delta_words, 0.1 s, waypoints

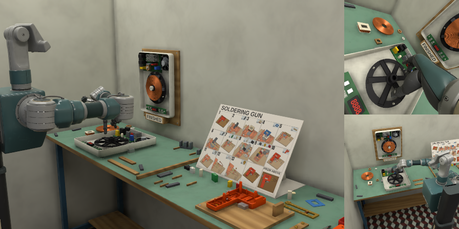R -322 509 1928, 2 100 2, 36 -2 93, 64, tips 15 -6 125, 17 102 125, 5 44 87, -10 40 66, -21 39 59. Base. Camera 605, 0 22 98, 100 1 0

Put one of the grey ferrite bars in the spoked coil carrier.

R open 7t500493499i498504498m501499488r500500500l501500500 B500499500
